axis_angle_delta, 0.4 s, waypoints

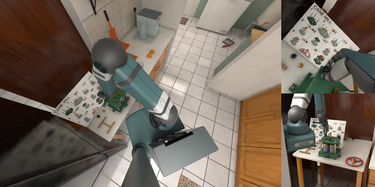R 396 327 185, 0 0 -100, 74 67 0, 10, tips 14 29 125, 16 65 125, 7 43 74. Base. Camera -1 151 929, 41 -15 -90, -35 -94 0

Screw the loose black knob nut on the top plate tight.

position: 0.0 0.0 0.1; rotation: -0.80 0.11 -0.59 0.1; gripper: 1.9; thumb: -0.3 -0.5 0.0; index: 0.3 0.7 0.0; middle: 0.0 0.0 0.0
base: 0.0 0.0 0.0
